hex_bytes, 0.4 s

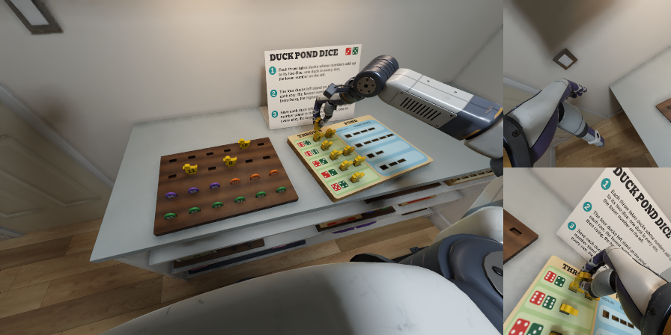R 247 373 514, 0 100 -1, -33 1 94, 8, tips 14 34 125, 25 55 126, 6 58 125, -10 42 56, -22 42 51. L -508 68 367, 0 100 0, 25 0 -97, 96, tips 15 12 123, 21 -106 124, 4 -106 125, -13 -107 122, -28 -104 102. Base. Head -15 51. Camera 1286, 0 78 63, 100 0 0

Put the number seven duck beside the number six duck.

33772C8107EC7FE7BFFFF800800800800800800800800800800800800800800800800800800800800800000800800800800800800800800800800800800800800800800800800800800
